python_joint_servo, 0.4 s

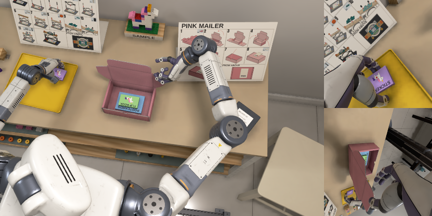R joints 74 34 -72 64 122 -92 159, 604 -111 261, 15 92 -37, -76 -13 -64, 40, tips 15 19 124, 23 74 125, 6 74 125, -10 40 66, -22 39 59. L joints 18 45 -24 83 41 -49 11, 585 390 19, 2 1 -100, -100 6 -2, 66, tips 15 -6 124, 24 -88 126, 6 -88 125, -10 -40 66, -21 -39 59. Torso joints 753. Base. Camera 48 -254 1330, 34 8 -94, 23 -97 0
right.servo_j([1.298, 0.598, -1.252, 1.122, 2.123, -1.599, 2.771])
right.gripper.move(0.040)
right.move_thumb(0.015, 0.019, 0.124)
right.move_index(0.023, 0.074, 0.125)
right.move_middle(0.006, 0.074, 0.125)
right.move_ring(-0.010, 0.040, 0.066)
right.move_little(-0.022, 0.039, 0.059)
left.servo_j([0.317, 0.788, -0.418, 1.455, 0.718, -0.852, 0.187])
left.gripper.move(0.066)
left.move_thumb(0.015, -0.006, 0.124)
left.move_index(0.024, -0.088, 0.126)
left.move_middle(0.006, -0.088, 0.125)
left.move_ring(-0.010, -0.040, 0.066)
left.move_little(-0.021, -0.039, 0.059)
torso.move(0.753)
base.move(0.000, 0.000, 0.000)

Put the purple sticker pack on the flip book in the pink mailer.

right.servo_j([1.298, 0.595, -1.252, 1.117, 2.123, -1.600, 2.769])
right.move_index(0.024, 0.074, 0.125)
right.move_little(-0.021, 0.039, 0.059)
left.servo_j([0.317, 0.785, -0.419, 1.449, 0.717, -0.845, 0.185])
left.gripper.move(0.043)
left.move_thumb(0.015, -0.013, 0.124)
left.move_index(0.024, -0.080, 0.126)
left.move_middle(0.006, -0.079, 0.125)
left.move_little(-0.021, -0.040, 0.059)
